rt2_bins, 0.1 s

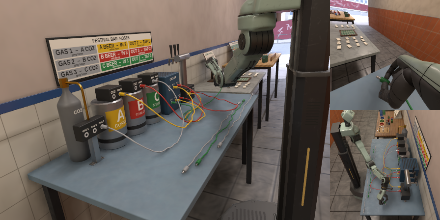R 303 -776 881, 24 -34 -91, -90 -44 -8, 1, tips 23 42 127, 24 71 131, 8 55 74, -14 52 66. Base. Camera 130 1064 1309, 32 -90 -31, -95 -31 -9

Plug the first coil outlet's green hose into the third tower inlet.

0 141 127 135 130 126 146 255 128 130 127 128 126 127 128 128 128 128 128 128 128 128 128
